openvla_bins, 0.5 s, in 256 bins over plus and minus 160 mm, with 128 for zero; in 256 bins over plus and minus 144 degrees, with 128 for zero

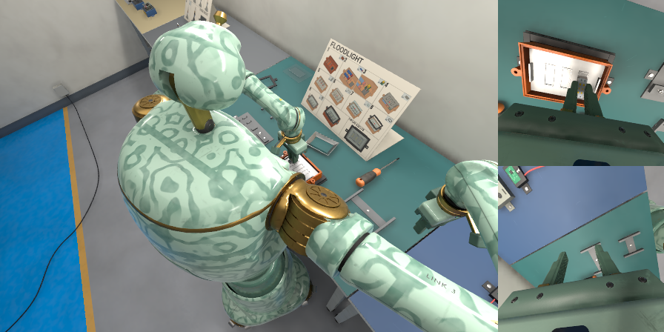R 450 145 625, 18 56 81, -94 33 -2, 52. L 168 -30 962, 18 56 81, -52 -64 57, 13. Base. Camera 855, -18 -57 -81

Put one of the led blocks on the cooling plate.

128 128 128 128 128 128 120 130 133 136 128 128 128 0 128 128 128
